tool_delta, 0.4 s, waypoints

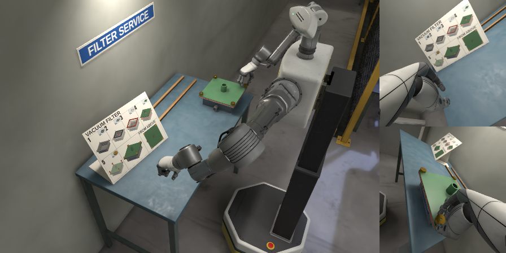R 366 1149 1656, 0 100 0, -96 0 -30, 18, tips 16 33 134, 26 68 135, 7 66 135, -11 47 60. L -86 1076 847, 0 100 0, 88 0 -47, 9, tips 16 -33 134, 16 -69 135, 7 -47 80, -11 -44 71. Base. Camera 1250, 0 68 74, 100 0 0

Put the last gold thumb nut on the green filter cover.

R501499501500500550485t498526491i497485495m500493497r500500500 L500500500500500500499t500500500i500499500m500500500r500499500 B500500500
